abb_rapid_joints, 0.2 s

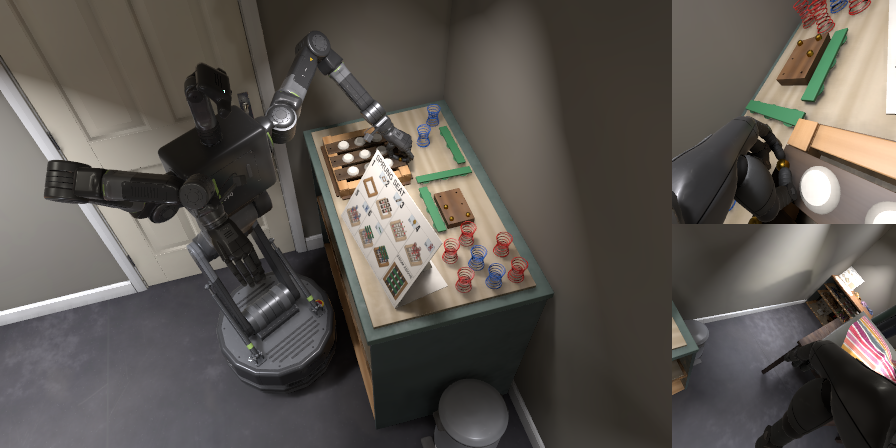R joints -10 146 39 114 -63 58 -124, 396 -177 463, 0 0 -100, 100 0 0, 96, tips 15 -12 123, 21 106 124, 4 106 125, -13 107 122, -28 104 102. L joints 70 125 -116 110 53 -10 40, 154 615 60, 3 1 -100, -91 -42 -3, 3, tips 18 -34 106, 19 -61 107, 7 -45 63, -10 -43 56, -22 -42 51. Torso joints 370. Base. Camera 1188 -463 1607, -50 36 -79, 66 75 -8
T_ROB_R: MoveAbsJ [-9.8,145.5,38.9,113.8,-63.1,58.2,-124.3], vmax, fine, tool0;
T_ROB_R: g_MoveTo 96.0;
T_ROB_R: Set_thumb [14.9,-12.0,123.1];
T_ROB_R: Set_index [21.1,105.6,124.2];
T_ROB_R: Set_middle [3.9,106.3,125.3];
T_ROB_R: Set_ring [-12.5,106.7,121.6];
T_ROB_R: Set_little [-28.2,104.3,102.2];
T_ROB_L: MoveAbsJ [70.4,124.7,-116.1,109.8,52.8,-9.5,40.3], vmax, fine, tool0;
T_ROB_L: g_MoveTo 3.5;
T_ROB_L: Set_thumb [17.5,-34.4,105.9];
T_ROB_L: Set_index [18.7,-60.8,107.5];
T_ROB_L: Set_middle [6.6,-45.1,63.3];
T_ROB_L: Set_ring [-10.3,-42.9,56.2];
T_ROB_L: Set_little [-21.9,-41.5,51.2];
Set_torso [369.6];
Set_base [0.0,0.0,0.0];

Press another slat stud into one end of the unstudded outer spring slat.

T_ROB_R: MoveAbsJ [-10.1,145.9,39.0,113.5,-63.0,58.2,-124.3], vmax, fine, tool0;
T_ROB_L: MoveAbsJ [72.6,124.0,-118.5,108.9,51.6,-9.9,40.6], vmax, fine, tool0;
T_ROB_L: g_MoveTo 0.0;
T_ROB_L: Set_thumb [19.7,-54.7,94.2];
T_ROB_L: Set_index [22.2,-40.8,94.7];
T_ROB_L: Set_middle [6.6,-45.1,63.4];
T_ROB_L: Set_ring [-10.6,-42.4,55.7];
T_ROB_L: Set_little [-21.3,-40.8,51.2];
Set_base [0.0,-0.1,0.0];
